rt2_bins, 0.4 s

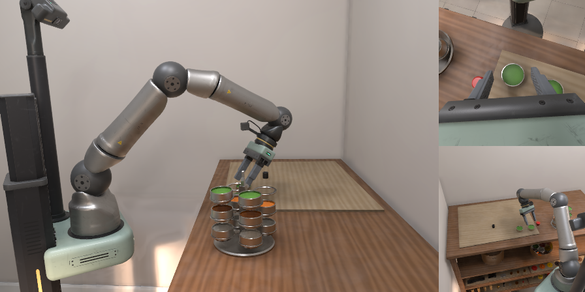R 467 -168 86, -57 9 -82, 15 99 0, 68. Base. Camera -73 -1094 406, 44 88 -19, 89 -45 -3

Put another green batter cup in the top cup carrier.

0 123 129 96 128 128 128 98 128 128 128
